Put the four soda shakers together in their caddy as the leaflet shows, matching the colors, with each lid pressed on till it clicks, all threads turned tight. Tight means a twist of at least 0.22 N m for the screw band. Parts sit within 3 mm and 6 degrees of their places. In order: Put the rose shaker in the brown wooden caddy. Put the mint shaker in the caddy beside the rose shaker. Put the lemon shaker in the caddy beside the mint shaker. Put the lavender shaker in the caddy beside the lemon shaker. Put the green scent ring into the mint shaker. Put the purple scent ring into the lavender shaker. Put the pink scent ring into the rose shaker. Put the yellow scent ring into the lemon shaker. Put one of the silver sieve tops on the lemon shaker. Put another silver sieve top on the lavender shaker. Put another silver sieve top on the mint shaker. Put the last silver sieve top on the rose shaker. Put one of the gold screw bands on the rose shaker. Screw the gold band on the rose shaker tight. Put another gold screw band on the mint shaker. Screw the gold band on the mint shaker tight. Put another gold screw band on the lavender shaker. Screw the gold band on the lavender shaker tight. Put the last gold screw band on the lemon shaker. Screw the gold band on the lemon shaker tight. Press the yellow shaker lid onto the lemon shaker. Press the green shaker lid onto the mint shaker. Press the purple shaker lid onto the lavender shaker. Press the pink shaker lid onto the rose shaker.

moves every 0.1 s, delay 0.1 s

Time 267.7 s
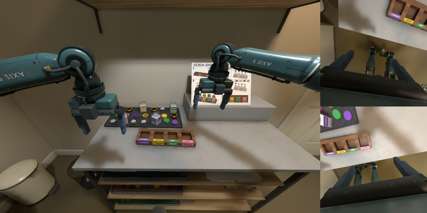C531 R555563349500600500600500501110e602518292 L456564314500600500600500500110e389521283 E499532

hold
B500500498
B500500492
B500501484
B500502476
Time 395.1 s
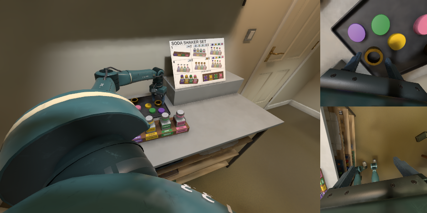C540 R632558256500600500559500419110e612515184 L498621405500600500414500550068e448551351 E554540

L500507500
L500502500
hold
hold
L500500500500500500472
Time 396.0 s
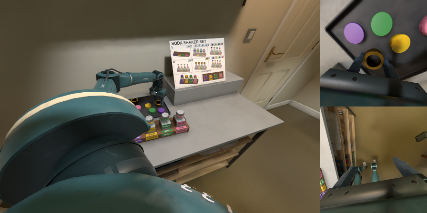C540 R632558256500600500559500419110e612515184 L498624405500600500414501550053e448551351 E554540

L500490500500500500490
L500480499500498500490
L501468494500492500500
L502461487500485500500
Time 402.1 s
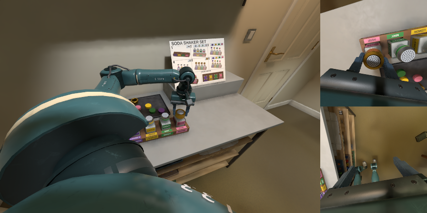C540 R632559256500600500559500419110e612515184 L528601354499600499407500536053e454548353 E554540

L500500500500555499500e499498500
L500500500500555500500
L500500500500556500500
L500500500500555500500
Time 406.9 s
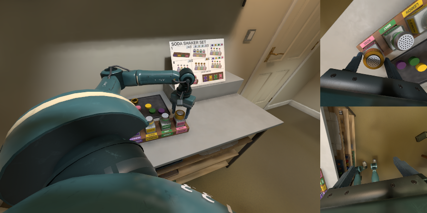C540 R632559256500600500559500419110e612515184 L528602354499600500408499538064e454549353 E554540

L500500500501450501476
L500501500500468500500
L500500500500489500500
hold
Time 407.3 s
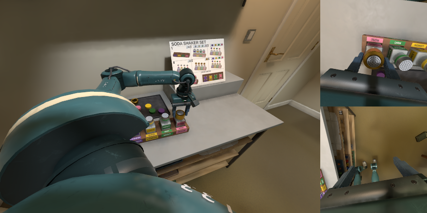C540 R632559256500600500559500419110e612515184 L528602354499600500402499480053e454550353 E554540

L500500500500504500500
L500500500500523500500
L500500500500544500500e500495501
L500500500500553500500
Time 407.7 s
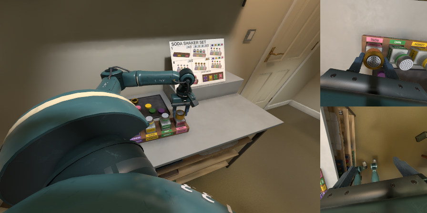C540 R632559256500600500559500419110e612515184 L528602354499600500400499505053e454549353 E554540

L500500500499553500500
L500500500499554500500
L500500500499555500500
L500500500499554500500
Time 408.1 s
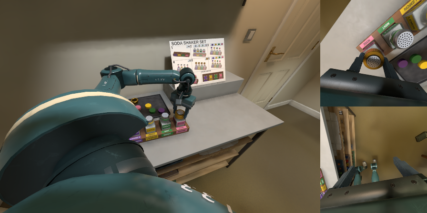C540 R632559256500600500559500419110e612515184 L528602354499600500436499577053e454548353 E554540

L499500500499554500500
L499500500499554500500
L500500500499554500500
L500500500499554500500
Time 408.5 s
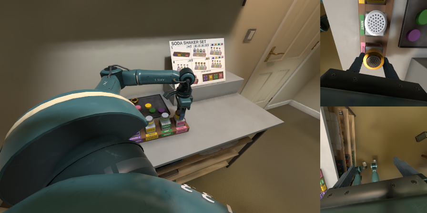C540 R632559256500600500559500419110e612515184 L528602354499600500513500599053e454548353 E554540

L499500500500554500500e499497500
L499500500500554500500
L499500500499554501500
L500500500499554501500
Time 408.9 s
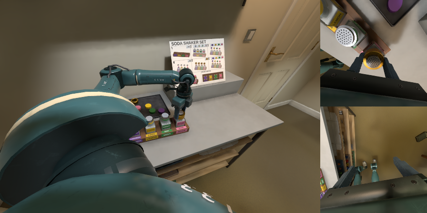C540 R632559256500600500559500419110e612515184 L528602354499600500582500557053e454548353 E554540

L500500500500554501500
L499500500500554500500
L499500500499554500500e499497500
L499500501499554501500
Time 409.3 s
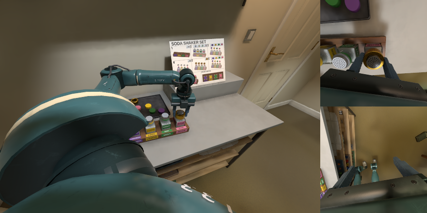C540 R632559256500600500559500419110e612515184 L528603354500600500598500479053e453548353 E554540

L500500501500554501500
L499500500500554500500
L499500500500551500500
L499500500501534501500
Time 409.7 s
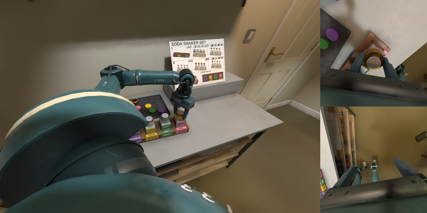C540 R632560256500600500559500419110e612515184 L528603354500600499553499415053e453548353 E554540

L500500501
hold
hold
L500500501500501500513
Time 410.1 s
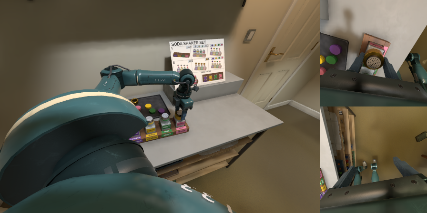C540 R632559256500600500559500419110e612515184 L528603354499600500535500406052e454548353 E554540

hold
hold
hold
hold
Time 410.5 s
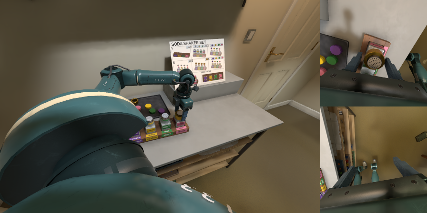C540 R632559256500600500559500419110e612515184 L528603354499600500534500406065e454548353 E554540

hold
L500489499501486500500
L498478501501472500503
L489474508500467500500
L478477517500466500500
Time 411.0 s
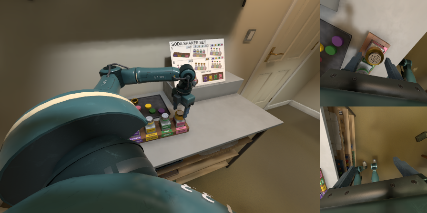C540 R632559256500600500559500419110e612515184 L526595355499600500564501423068e452546353 E554540

L464489529500466500500
L454503536500467499500
L450511539500467499500
L451515539500468500500
